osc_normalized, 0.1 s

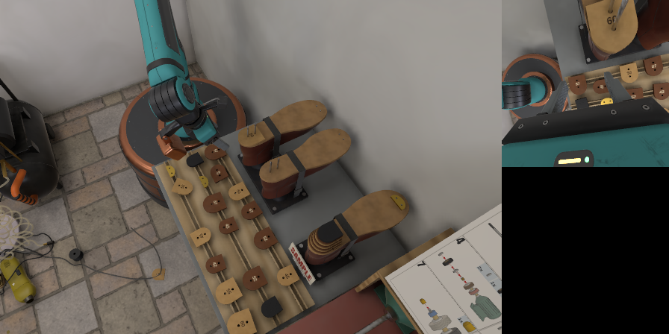R 473 -76 908, 8 42 -90, 98 -18 0, 68. Camera 982 -348 1707, -40 31 -86, 61 79 0

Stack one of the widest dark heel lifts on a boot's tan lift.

[-0.052, 0.000, -0.117, -0.005, 0.002, -0.002, -0.23]
